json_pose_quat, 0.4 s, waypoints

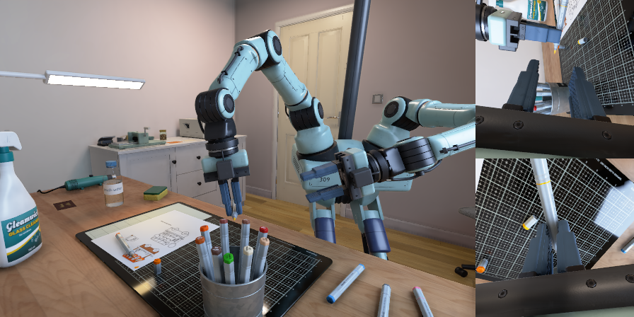R 383 -412 795, 0 17 -99, -5 98 17, 12. L 381 -250 845, 5 -95 -31, -2 31 -95, 39. Camera 929 -377 1008, -98 -5 -18, -5 100 0
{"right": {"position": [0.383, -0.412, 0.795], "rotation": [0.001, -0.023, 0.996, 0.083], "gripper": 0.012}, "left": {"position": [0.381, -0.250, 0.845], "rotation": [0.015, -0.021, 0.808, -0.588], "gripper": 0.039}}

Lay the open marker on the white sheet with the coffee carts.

{"right": {"position": [0.328, -0.515, 0.775], "rotation": [0.001, -0.024, 0.997, 0.071], "gripper": 0.000}, "left": {"position": [0.381, -0.241, 0.849]}}
